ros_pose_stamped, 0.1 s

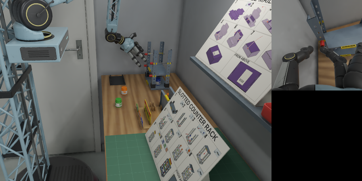R 647 525 1008, 82 22 -53, -2 -91 -40, 20, tips 0 -23 176, 30 124 157, 0 20 178, -30 125 157. Base. Camera 349 -1068 1509, 15 88 -45, 99 -15 3
pose: {position: {x: 0.6471, y: 0.5248, z: 1.0075}, orientation: {x: -0.868, y: 0.103, z: -0.452, w: 0.179}}
gripper: {position: 0.0201}
thumb: {thumb_x: 0.0000, thumb_y: -0.0231, thumb_z: 0.1756}
index: {index_x: 0.0303, index_y: 0.1242, index_z: 0.1572}
middle: {middle_x: 0.0000, middle_y: 0.0203, middle_z: 0.1781}
ring: {ring_x: -0.0303, ring_y: 0.1247, ring_z: 0.1569}
base: {forward: 0.0000, left: 0.0000, turn_left: 0.000}

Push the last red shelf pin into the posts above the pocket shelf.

pose: {position: {x: 0.6430, y: 0.5250, z: 1.0072}, orientation: {x: -0.868, y: 0.102, z: -0.452, w: 0.180}}
gripper: {position: 0.0202}
thumb: {thumb_x: 0.0000, thumb_y: -0.0232, thumb_z: 0.1755}
index: {index_x: 0.0303, index_y: 0.1241, index_z: 0.1573}
middle: {middle_x: 0.0000, middle_y: 0.0206, middle_z: 0.1782}
ring: {ring_x: -0.0303, ring_y: 0.1245, ring_z: 0.1575}
base: {forward: 0.0002, left: 0.0000, turn_left: 0.000}
